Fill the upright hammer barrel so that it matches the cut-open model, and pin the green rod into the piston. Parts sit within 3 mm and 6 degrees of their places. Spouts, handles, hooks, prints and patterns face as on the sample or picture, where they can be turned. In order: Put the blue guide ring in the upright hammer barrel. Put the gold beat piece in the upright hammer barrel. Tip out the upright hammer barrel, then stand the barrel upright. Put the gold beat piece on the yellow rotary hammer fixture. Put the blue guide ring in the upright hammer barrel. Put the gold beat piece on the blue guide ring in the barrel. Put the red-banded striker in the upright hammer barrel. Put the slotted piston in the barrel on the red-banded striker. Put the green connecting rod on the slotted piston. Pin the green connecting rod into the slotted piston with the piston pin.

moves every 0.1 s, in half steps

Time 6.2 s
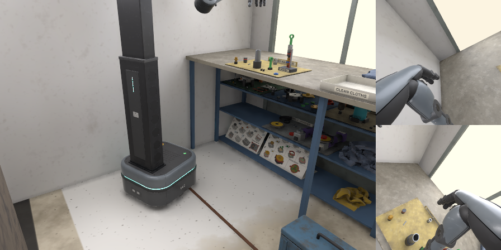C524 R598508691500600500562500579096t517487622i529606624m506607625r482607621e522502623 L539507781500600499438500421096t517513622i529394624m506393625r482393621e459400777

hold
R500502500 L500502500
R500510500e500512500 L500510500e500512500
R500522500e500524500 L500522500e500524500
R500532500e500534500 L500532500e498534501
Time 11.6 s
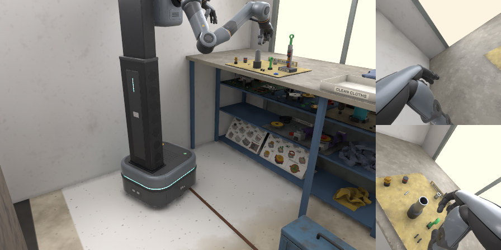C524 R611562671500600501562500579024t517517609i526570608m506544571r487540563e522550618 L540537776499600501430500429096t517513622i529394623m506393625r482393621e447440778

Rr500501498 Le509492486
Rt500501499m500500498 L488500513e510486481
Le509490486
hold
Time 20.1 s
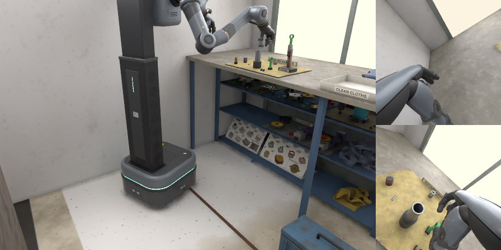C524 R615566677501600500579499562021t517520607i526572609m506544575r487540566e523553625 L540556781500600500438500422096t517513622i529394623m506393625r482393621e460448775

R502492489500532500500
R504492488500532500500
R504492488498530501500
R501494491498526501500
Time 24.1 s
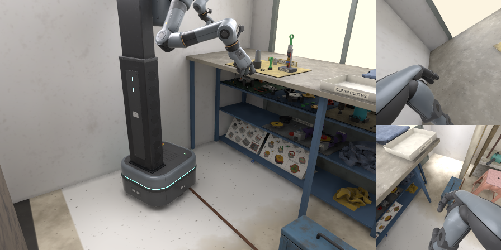C524 R565581580509577563560546435022t517520607i526573609m506544575r487540566e473548618 L540556781500600500438500422096t517513622i529394623m506393625r482393621e460448775

B502500484
B502500477
R500500500 L502500499 B503500472
R499500498 B504500467
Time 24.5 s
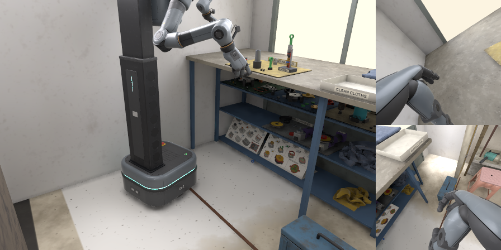C524 R560581573513577563556546431022t517520607i526573609m506544575r487540566e470548617 L547556775500600500433500426096t517513622i529394623m506393625r482393621e466448775

R497500499 B505500460
B506500450
L491506514 B506500446
B506500445
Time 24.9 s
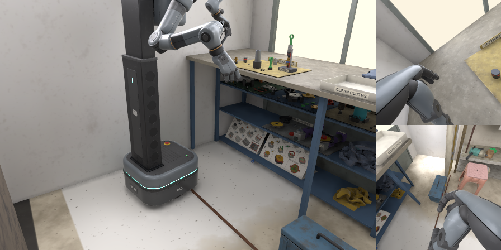C524 R546582557522577560545547424022t517520607i526573609m506544575r487540566e460547618 L564556759499600500422499437096t517513622i529394623m506393625r482393621e478447775

R482488515 B506500442
B506500438
B505500434
B506499431
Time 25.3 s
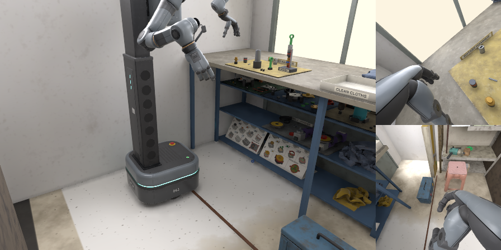C524 R519578547534577554530545416022t517519607i526573609m506544575r487540566e452547617 L576555743500600499412500453096t517513622i529394623m506393625r482393621e499448768

B508499426
L513504478 B507499420
B506499416
R500506496 B507499414
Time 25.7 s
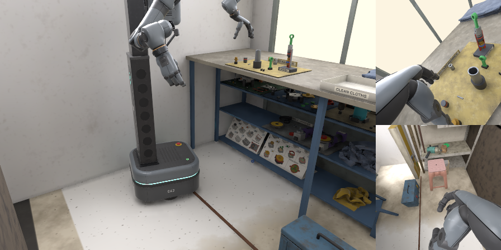C524 R488580533546577545510546412022t517519607i526573609m506544575r487540566e441547617 L589555709500600500403500475096t517513622i529394623m506393625r482393621e522449754

B509499415
B510499416
B510499416
B510499417
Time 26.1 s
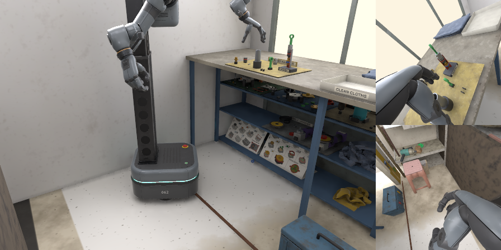C524 R455582528555577533487547413022t517519607i526573609m506544575r487540566e428548624 L597557673499600501400499500096t517513622i529394623m506393625r482393621e541450736

B512499414
B511499413
B509499416
B507499419
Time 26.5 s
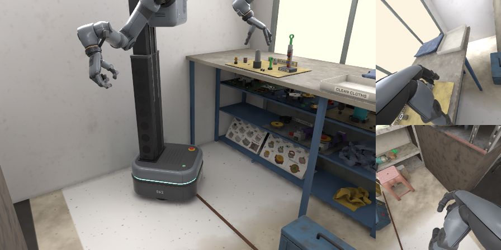C524 R417581535562577517464546419022t517519607i526573609m506544575r487540566e418547634 L593555637500600500404500526096t517513622i529394623m506393625r482393621e555448712

L506504498 B507499422
R508496503 B506499427
B506499429
B507499430
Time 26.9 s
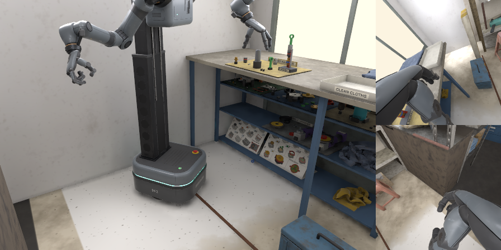C524 R389580548564577502447546429022t517519607i526573609m506544575r487540566e411547644 L583556608500600500412500547096t517513622i529394623m506393625r482393621e562448689

B507499432
R500502496 B507499436
B506499441
L503500503 B506499447
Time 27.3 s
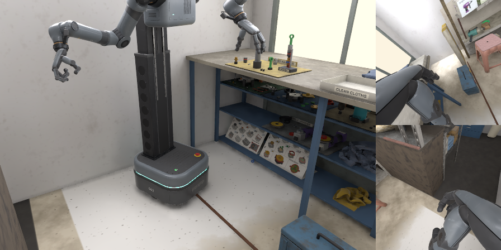C524 R369581560563577492436547439022t517519607i526573609m506544575r487540566e407547654 L570556587500600501421499561096t517513622i529394623m506393625r482393621e564448668

B506499449
B505499452
R501496519 B504499462
L504496520 B503499470
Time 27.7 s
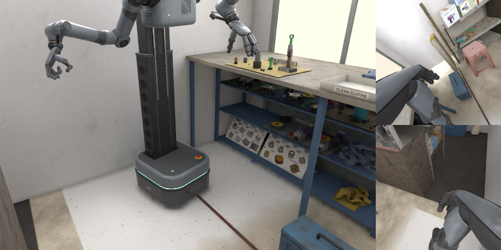C524 R353581575562577482427547450022t517519607i526573609m506544575r487540566e407547663 L556555571500600501432500573096t517513622i529394623m506393625r482393621e564447654

L509502512 B502499475
B501499480
R514496499 B501499486
L514504503 B501499492
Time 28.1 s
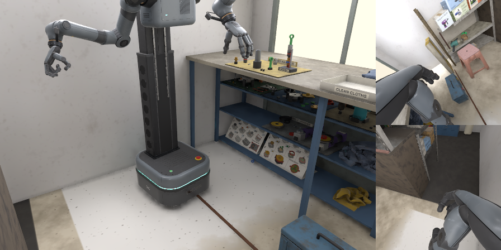C524 R349580582560577478424546454022t517519607i526573609m506544575r487540566e407547668 L552556566500600500436499577096t517513622i529394623m506393625r482393621e564447648

R500500500
hold
hold
hold
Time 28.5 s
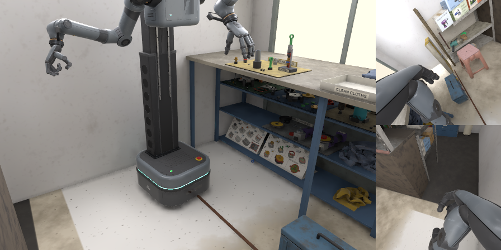C524 R350580582560577478424546454022t517519607i526573609m506544575r487540566e405547666 L553556565499600500436499577096t517513622i529394623m506393625r482393621e562447646

hold
hold
hold
hold
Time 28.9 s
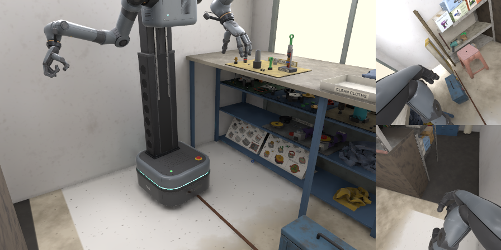C524 R347581582561577478424547454022t517519607i526573609m506544575r487540566e405547666 L549555566500600501436500577096t517513622i529394623m506393625r482393621e562447646

L512504504
hold
R512494504 L513506506 B500500500
L502506506500498504500
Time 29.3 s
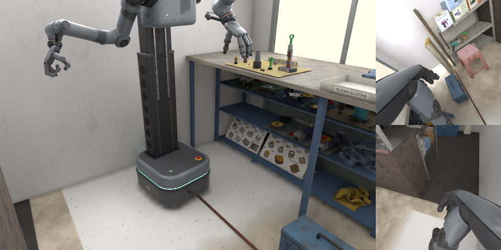C524 R349581582560577478424546454022t517519607i526573609m506544575r487540566e406547667 L551556566500600501436499577096t517513622i529394623m506393625r482393621e563447647

L484510502497496510500
L466518496495492519500e493518483
L452528493493488531500e499526481
L439532492491484542500e505534481
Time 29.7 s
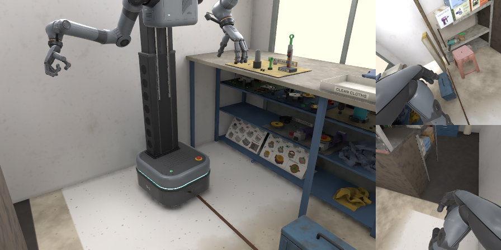C524 R349580582560577478424546454022t517519607i526573609m506544575r487540566e405547666 L543561564480598496431490572096t517513622i529394623m506393625r482393621e564450645

L427534490490476551500e512542482
L420532486489470560500e517552483
L414528482487464572500e519560484
L414522478488456580500e523568487
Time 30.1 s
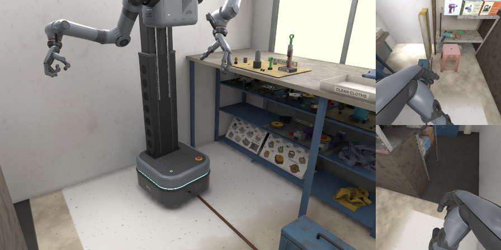C524 R348581582560577478424546454022t517519607i526573609m506544575r487540566e405547666 L524566559440577478428459556096t517513622i529394623m506393625r482393621e567459642

L419514474492450589500e523576489
L429504467493444597500e522582491
L445496463493436604500e521590494
L470488460496430611500e518594497
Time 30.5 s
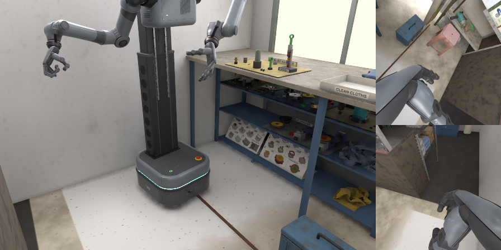C524 R347581581560577478424547454022t517519607i526573609m506544575r487540566e406548666 L507564549421519441456416531096t517513622i529394623m506393625r482393621e572475641

L495484459499426618500e513600499
L513484461501422629500e503608501
L517482466504422636500e493612505
L507474474505430640500e484614508
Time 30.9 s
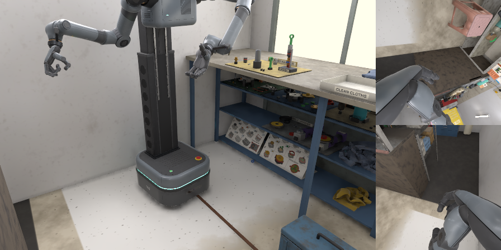C524 R349580582560577478424546454022t517519607i526573609m506544575r487540566e406548667 L511558539479466409535410526096t517513622i529394623m506393625r482393621e576498644

L497466482505436640500e475616514
L503462486506440637500
L524468491504440636500
L552484497501438635500
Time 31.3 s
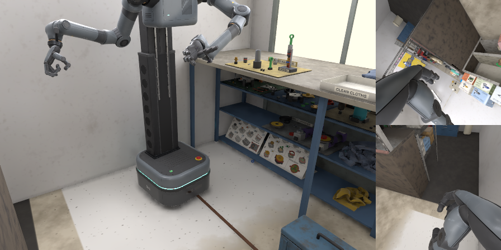C524 R349580582560577478424546454022t517519607i526573609m506544575r487540566e405548666 L517551535552488416581477554096t517513622i529394623m506393625r482393621e571522650

L578506506500436631500
L598526520499432625500
L610546534499428618500
L617566547496426611500
